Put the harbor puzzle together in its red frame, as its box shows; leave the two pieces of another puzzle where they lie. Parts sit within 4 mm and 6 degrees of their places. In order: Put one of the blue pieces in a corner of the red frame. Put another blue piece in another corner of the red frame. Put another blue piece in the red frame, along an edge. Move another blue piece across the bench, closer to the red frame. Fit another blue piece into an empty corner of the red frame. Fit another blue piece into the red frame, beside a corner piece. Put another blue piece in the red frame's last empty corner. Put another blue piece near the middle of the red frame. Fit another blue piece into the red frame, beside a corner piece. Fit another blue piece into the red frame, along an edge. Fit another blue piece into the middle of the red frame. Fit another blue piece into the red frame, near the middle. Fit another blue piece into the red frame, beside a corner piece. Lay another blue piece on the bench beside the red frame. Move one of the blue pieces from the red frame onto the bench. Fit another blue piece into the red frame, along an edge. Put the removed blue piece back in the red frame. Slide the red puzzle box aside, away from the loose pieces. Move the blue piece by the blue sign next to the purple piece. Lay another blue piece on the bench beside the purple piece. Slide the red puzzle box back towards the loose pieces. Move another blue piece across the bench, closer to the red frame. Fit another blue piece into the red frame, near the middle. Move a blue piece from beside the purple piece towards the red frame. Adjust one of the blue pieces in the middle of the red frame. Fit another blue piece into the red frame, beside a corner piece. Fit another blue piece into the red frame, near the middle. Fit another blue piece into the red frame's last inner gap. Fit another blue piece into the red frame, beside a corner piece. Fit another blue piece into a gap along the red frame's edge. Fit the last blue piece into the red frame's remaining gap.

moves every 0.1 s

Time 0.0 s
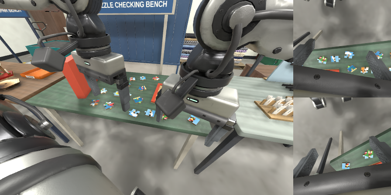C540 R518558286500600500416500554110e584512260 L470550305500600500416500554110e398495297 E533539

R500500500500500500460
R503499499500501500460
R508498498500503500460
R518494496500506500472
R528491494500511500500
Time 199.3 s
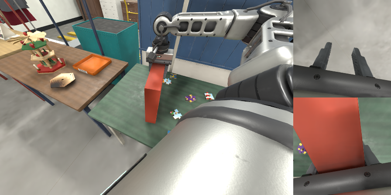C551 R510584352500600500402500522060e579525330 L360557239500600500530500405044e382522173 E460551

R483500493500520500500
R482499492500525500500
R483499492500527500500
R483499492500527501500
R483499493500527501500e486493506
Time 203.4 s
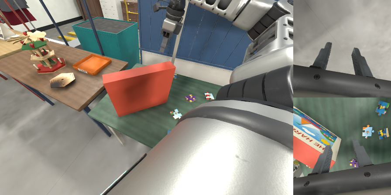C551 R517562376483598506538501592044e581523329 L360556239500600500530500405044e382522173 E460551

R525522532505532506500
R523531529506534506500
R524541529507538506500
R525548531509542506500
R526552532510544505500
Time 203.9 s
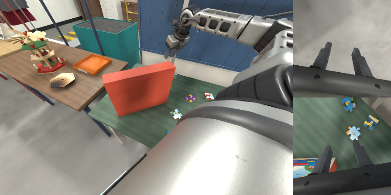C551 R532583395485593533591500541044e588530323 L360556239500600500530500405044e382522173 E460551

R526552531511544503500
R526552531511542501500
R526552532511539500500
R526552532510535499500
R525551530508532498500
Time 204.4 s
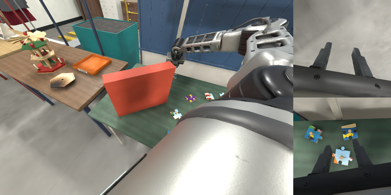C551 R547610411515586550596500471044e580533330 L360556239500600500530500405044e382522173 E460551

R520547525506526498500
R515540519505519498500
R509529512503511498500
R504519506501505499500
R500510502
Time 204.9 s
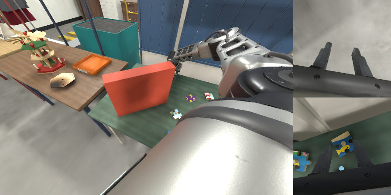C551 R553626419529582549586500448044e564541338 L360556239500600500530500405044e382522173 E460551

hold
hold
hold
R501503501501500500489
R502508503
R504515505
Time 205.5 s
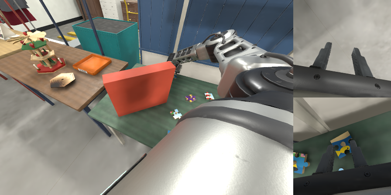C551 R553629419530582549585500448033e562542339 L360556239500600500530500405044e382522174 E460551

R504518506
R504516506
R502511504500500500489
R501505502
R500501501500500500477
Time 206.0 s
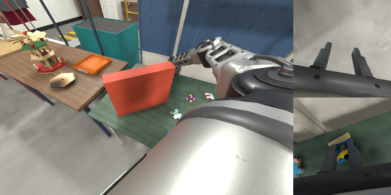C551 R555635422530582549585500448022e557548339 L360556239500600500530500405044e382522173 E460551

hold
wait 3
R501495500
R501487499
R501477498500505500500e508484501
R504470495500511500500e508480501
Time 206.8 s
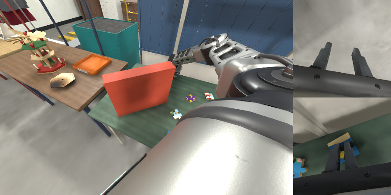C551 R555630421531582549584500446010e559544339 L360556239500600500530500405044e382522173 E460551

R508469488500519500500
R515473480500525500500
R521482473500531500500
R525489467500537500500
R528495463500542500500
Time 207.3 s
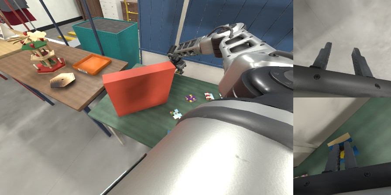C551 R564618410550582529548501413010e565538338 L360557239500600500530500405044e382522173 E460551

R529498460500546500500
R531502458499547500500
R530505458499546500500
R528511461500540500500
R523516467500532500500
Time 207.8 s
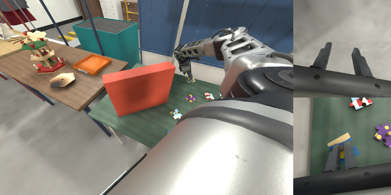C551 R579620388555582483470501405010e567540337 L360557239500600500530500405044e382522173 E460551

R516523478500522500500
R509526488500513500500
R503523495500506500500
R500516499
R500508500
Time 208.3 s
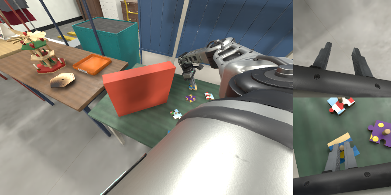C551 R584631382549582471448501415010e564548337 L360557239500600500530500405044e382522173 E460551

R500503501
hold
hold
R500500500
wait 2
R500504500
R500507500
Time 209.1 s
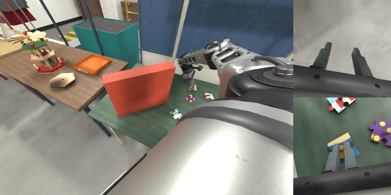C551 R584632382549582471448501414010e563549337 L360557239500600500530500405044e382522173 E460551

R499508500
R500506500
R500505500
R500503500
R500502500
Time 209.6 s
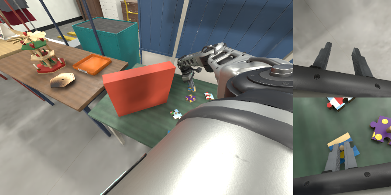C551 R584636382550582471449501414010e560552337 L360557239500600500530500405044e382522173 E460551

hold
hold
R500501500500500500517
hold
hold
hold
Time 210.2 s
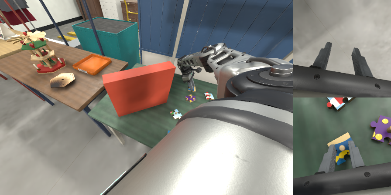C551 R584636382550582471448501414027e560552337 L360557239500600500530500405044e382522173 E460551

R500497500
R500491500
R499482501500495501517
R496474502500487501500e524470497
R490472505501477502500
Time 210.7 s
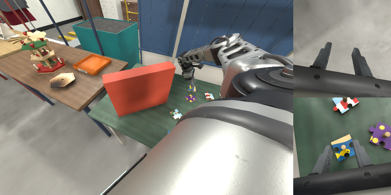C551 R583629382551582475456500410044e567544337 L360557239500600500530500405044e382522173 E460551

R483476508501466502500
R477482511500458503500
R473489513499454503500
R472495513499452504500
R473498512499452504500
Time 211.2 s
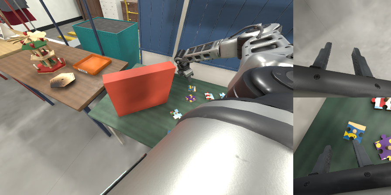C551 R571620388550585516530500405044e580536330 L360557239500600500530500405044e382522173 E460551

R474499512498452503500
R473499512498452502500
R473501511497451502500
R473502511497451502500
R473503511496453501500
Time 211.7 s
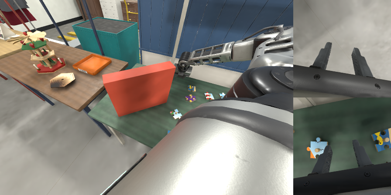C551 R557620394517588543593500463044e588535324 L360556239500600500530500405044e382522174 E460551

R473503511496454501500
R472505512497456500500
R472508511498460500500e488499513
R473510511498465499500
R480509509499475499500
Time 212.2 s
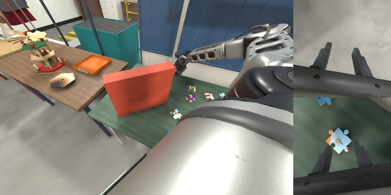C551 R541624401483591538591500541044e583535328 L360557239500600500530500405044e382522173 E460551

R489512504499486499500
R496508501
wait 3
R500500500
hold
R499502500500500500489
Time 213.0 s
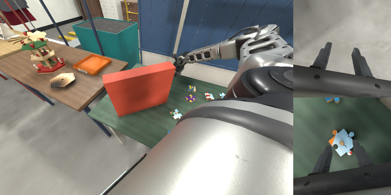C551 R539627402481591536588500548044e580536330 L360557239500600500530500405044e382522173 E460551

R499505501
R498512502
R497519503
R496520503
R497515503
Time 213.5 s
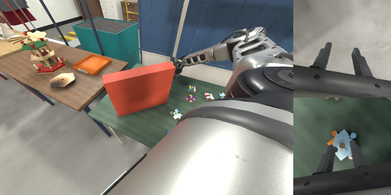C551 R538634403481591536588500548033e575539333 L360557239500600500530500405044e382522173 E460551

R498509503500500500489
hold
R500501500
hold
R500500500500500500478
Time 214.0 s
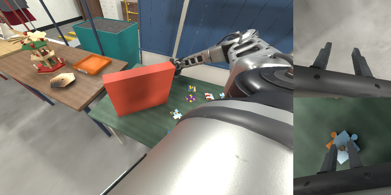C551 R538636403481591536588500548022e574541334 L360557239500600500530500405044e382522173 E460551

hold
hold
hold
R500497500
R500491500
R501482499500495500500
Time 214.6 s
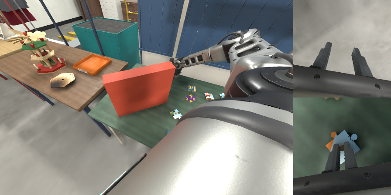C551 R538635403481591536588500548010e574540333 L360557239500600500530500405044e382522173 E460551

R501473496500484501500
R503471492500473501500
R506475485500465500500
R509482480500459500500
R510490477500455500500
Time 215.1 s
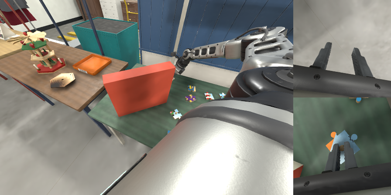C551 R540622397466591522554500584010e584537327 L360557239500600500530500405044e382522173 E460551

R511496475500452500500
R512499474500451500500
R512500474500450500500
R512500473500449500500
R513502472500449500500
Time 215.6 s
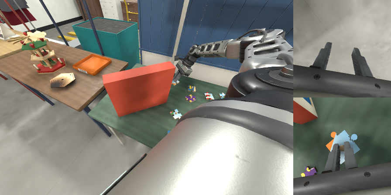C551 R546621384461591487468500595010e582538328 L360557239500600500530500405044e382522173 E460551

R514505471500451500500
R515510472500454500500
R511518479500464500500
R507525487500475500500
R503523494500488500500e489507506
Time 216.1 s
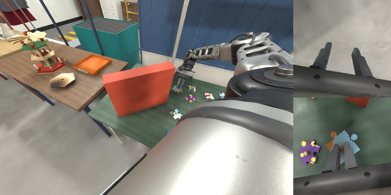C551 R552627372478591465415500553010e578542331 L360557239500600500530500405044e382522173 E460551

R501516498e492502504
R500508500501500500500e496501503
Re500502500
R500501500
hold
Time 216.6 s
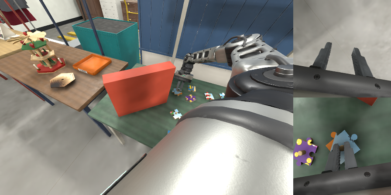C551 R553633371480591464412500547010e576543332 L360556239500600500530500405044e382522173 E460551

hold
hold
R500503500
R500507500
R500508500
R500506501
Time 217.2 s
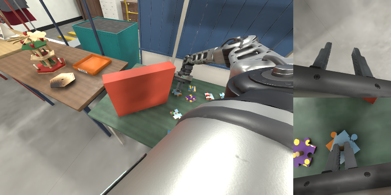C551 R553635371480591464412500547010e575544332 L360557239500600500530500405044e382522173 E460551

R500504500
R500503500
hold
hold
hold
R500500500500500500517
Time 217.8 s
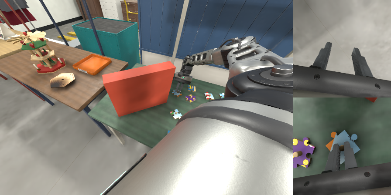C551 R553636371480591464412500547010e575545332 L360557239500600500530500405044e382522173 E460551

hold
hold
hold
R500497500
R500491500
R499480501500501500540
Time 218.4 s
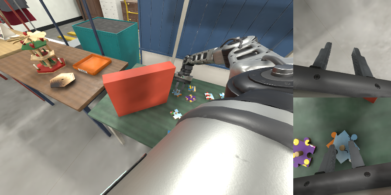C551 R553635371480591464412500548027e575544332 L360557239500600500530500405044e382522173 E460551

R497468501501502499540
R492458502502503499540
R486452504503505498528
R479449506503508498500
R473447508504510497500
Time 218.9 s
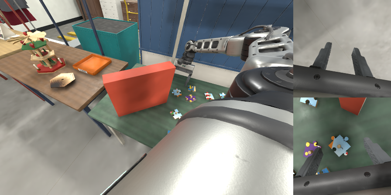C551 R548615373480593469415500553088e584536327 L360557239500600500530500405044e382522174 E460551

R470446509505511496500
R468446510505511496500
R468447510505512496500
R468447509505513495500
R469448509505513494500e483487511
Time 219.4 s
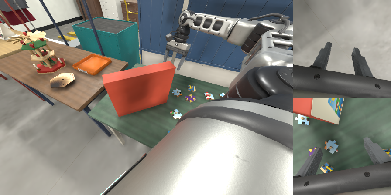C551 R532587378482597482428499569088e582532329 L360557239500600500530500405044e382522173 E460551

R470450508504513495500e480484513
R472457505504511496500
R475466500503509496500
R476475492502508496500
R476484483502508496500
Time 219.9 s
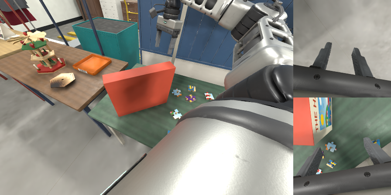C551 R516563379489599493445500583088e573525334 L360557239500600500530500405044e382522173 E460551

R474493473502508496500
R471499463503509496500
R467503455503509496500
R465504450502509495500e485492506
R467504452501509496500
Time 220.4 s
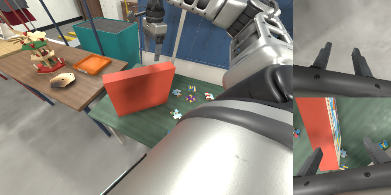C551 R500562359497600499459500591088e568523336 L360557239500600500530500405044e382522173 E460551

R471503458501507497500
R478502468500505498500
R486502480
R492501489
hold
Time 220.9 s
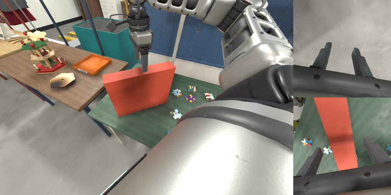C551 R490563344500600500466500594088e561520339 L360557239500600500530500405044e382522174 E460551

hold
hold
R500504501
R500509501
R501518500
